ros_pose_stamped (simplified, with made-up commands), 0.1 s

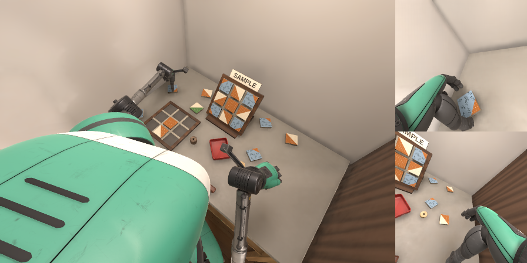R 364 10 244, 0 0 -100, 100 0 0, 96, tips 15 -12 123, 21 106 124, 4 106 125, -13 107 122, -28 104 102. L 389 748 49, 2 -1 -100, -41 -91 0, 74, tips 15 -2 124, 24 -91 125, 6 -92 125, -10 -40 66, -22 -39 59. Base. Camera 91 -81 890, 26 47 -85, 87 -50 -1
right_pose: {position: {x: 0.3644, y: 0.0096, z: 0.2441}, orientation: {x: 0.707, y: 0.707, z: 0.000, w: 0.000}}
right_gripper: {position: 0.0960}
right_thumb: {thumb_x: 0.0150, thumb_y: -0.0120, thumb_z: 0.1231}
right_index: {index_x: 0.0211, index_y: 0.1056, index_z: 0.1242}
right_middle: {middle_x: 0.0039, middle_y: 0.1063, middle_z: 0.1253}
right_ring: {ring_x: -0.0125, ring_y: 0.1067, ring_z: 0.1216}
right_little: {little_x: -0.0282, little_y: 0.1044, little_z: 0.1022}
left_pose: {position: {x: 0.3891, y: 0.7482, z: 0.0491}, orientation: {x: 0.977, y: -0.212, z: 0.010, w: 0.004}}
left_gripper: {position: 0.0740}
left_thumb: {thumb_x: 0.0155, thumb_y: -0.0023, thumb_z: 0.1243}
left_index: {index_x: 0.0238, index_y: -0.0910, index_z: 0.1253}
left_middle: {middle_x: 0.0059, middle_y: -0.0916, middle_z: 0.1253}
left_ring: {ring_x: -0.0098, ring_y: -0.0400, ring_z: 0.0657}
left_little: {little_x: -0.0215, little_y: -0.0386, little_z: 0.0594}
base: {forward: 0.0000, left: 0.0000, turn_left: 0.000}

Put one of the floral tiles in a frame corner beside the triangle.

right_pose: {position: {x: 0.3642, y: 0.0096, z: 0.2442}, orientation: {x: 0.707, y: 0.707, z: 0.000, w: 0.000}}
left_pose: {position: {x: 0.3900, y: 0.7481, z: 0.0476}, orientation: {x: 0.977, y: -0.212, z: 0.011, w: 0.002}}
left_gripper: {position: 0.0738}
left_index: {index_x: 0.0238, index_y: -0.0912, index_z: 0.1253}
left_middle: {middle_x: 0.0059, middle_y: -0.0917, middle_z: 0.1253}
left_ring: {ring_x: -0.0098, ring_y: -0.0400, ring_z: 0.0652}
left_little: {little_x: -0.0214, little_y: -0.0384, little_z: 0.0593}
base: {forward: 0.0000, left: 0.0002, turn_left: 0.000}
